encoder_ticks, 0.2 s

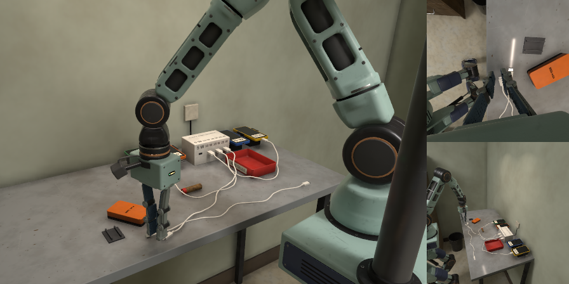R joints -18 29 24 118 -19 37 -48, 365 264 846, 0 1 -100, 97 22 0, 18. Torso joints 312. Base. Camera -223 608 1316, 71 -61 -36, -64 -77 3
1847,2382,2324,3385,1828,2465,1501,18,312,0,0,2048

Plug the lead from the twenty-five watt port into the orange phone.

1837,2403,2310,3390,1812,2437,1512,18,313,0,0,2048
